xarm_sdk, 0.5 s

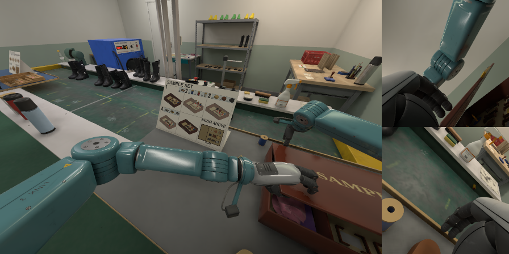R 604 -453 65, -9 -1 -100, 80 -59 -7, 63, tips 15 7 124, 22 86 125, 4 86 125. L 320 -268 166, -6 -73 -68, 6 68 -73, 36, tips 15 -21 125, 21 -73 125, 4 -73 125. Base. Head 0 37. Camera 161 0 490, 80 0 -60, 0 -100 0
right.set_servo_cartesian([604.5, -452.9, 65.0, -176.2, 3.7, 53.8])
right.set_gripper_position(561)
right.move_thumb(14.7, 7.4, 124.4)
right.move_index(21.5, 85.6, 125.5)
right.move_middle(3.7, 86.1, 125.3)
left.set_servo_cartesian([320.2, -268.2, 165.6, -132.7, 0.1, 175.0])
left.set_gripper_position(321)
left.move_thumb(15.4, -21.3, 124.6)
left.move_index(20.9, -72.6, 125.2)
left.move_middle(4.4, -72.6, 125.1)
base.move(0.0, 0.0, 0.0)
head.move(0.1, 37.2)

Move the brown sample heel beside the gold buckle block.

right.set_servo_cartesian([603.4, -453.0, 51.2, -176.2, 3.7, 53.8])
right.set_gripper_position(563)
right.move_thumb(14.8, 7.8, 124.3)
right.move_index(21.5, 85.8, 125.5)
right.move_middle(3.8, 85.8, 125.3)
left.set_servo_cartesian([319.9, -268.5, 166.0, -132.9, 0.1, 175.0])
left.set_gripper_position(307)
left.move_thumb(15.8, -23.2, 124.5)
left.move_index(20.9, -72.7, 125.2)
left.move_middle(3.9, -73.1, 125.4)
base.move(0.0, -0.1, 0.0)
head.move(0.2, 37.1)
